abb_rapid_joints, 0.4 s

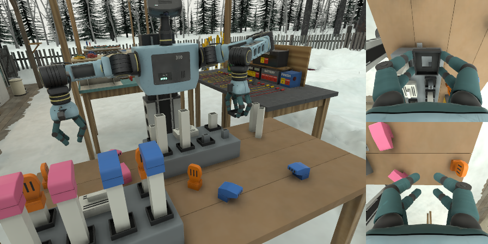R joints 110 103 -102 114 -90 98 -79, 342 -472 165, 0 2 -100, 1 -100 -2, 25, tips 19 -21 131, 19 21 131, -19 21 131, -19 -21 131. L joints 110 45 -106 110 -77 85 61, 439 159 179, -1 2 -100, 100 -1 -1, 46, tips 19 30 130, 19 -32 131, -19 -31 131, -19 30 131. Torso joints 650. Base. Camera 1124 -363 505, -85 34 -40, 39 92 -4
T_ROB_R: MoveAbsJ [110.2,102.8,-102.3,114.2,-89.8,98.5,-78.7], vmax, fine, tool0;
T_ROB_R: g_MoveTo 25.4;
T_ROB_R: Set_thumb [18.6,-21.0,131.3];
T_ROB_R: Set_index [18.6,20.5,131.4];
T_ROB_R: Set_middle [-18.6,20.6,130.9];
T_ROB_R: Set_ring [-18.6,-20.6,130.9];
T_ROB_L: MoveAbsJ [110.0,45.2,-105.6,109.8,-77.3,85.3,61.5], vmax, fine, tool0;
T_ROB_L: g_MoveTo 45.5;
T_ROB_L: Set_thumb [18.6,30.2,130.2];
T_ROB_L: Set_index [18.6,-31.5,130.9];
T_ROB_L: Set_middle [-18.6,-31.3,130.8];
T_ROB_L: Set_ring [-18.6,30.5,130.5];
Set_torso [650.5];
Set_base [0.0,0.0,0.0];

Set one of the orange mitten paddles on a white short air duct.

T_ROB_R: MoveAbsJ [106.5,101.7,-103.7,94.3,-93.0,93.0,-98.2], vmax, fine, tool0;
T_ROB_R: g_MoveTo 25.6;
T_ROB_R: Set_thumb [18.6,-21.2,131.5];
T_ROB_R: Set_index [18.6,20.7,131.5];
T_ROB_R: Set_middle [-18.6,20.9,131.1];
T_ROB_R: Set_ring [-18.6,-20.9,131.1];
T_ROB_L: MoveAbsJ [104.8,32.2,-105.7,102.4,-79.4,80.4,67.5], vmax, fine, tool0;
T_ROB_L: g_MoveTo 30.8;
T_ROB_L: Set_thumb [18.6,8.6,124.1];
T_ROB_L: Set_index [18.6,1.8,119.0];
T_ROB_L: Set_middle [-18.6,2.0,119.0];
T_ROB_L: Set_ring [-18.6,-1.2,119.3];
Set_base [0.2,0.1,0.0];
